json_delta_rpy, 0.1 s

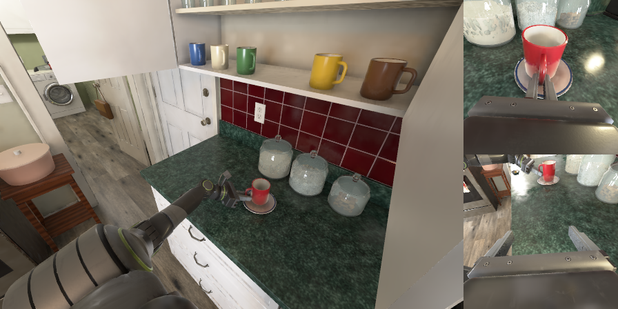R 502 -115 135, 16 88 -45, 98 -18 0, 110. L 618 431 45, 77 -45 -45, -51 -86 0, 10. Camera 121 63 678, 61 57 -55, 68 -73 0

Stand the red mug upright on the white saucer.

{"left": {"position": {"x": 0.0, "y": -0.1, "z": -0.6}, "grip": 0.00}}
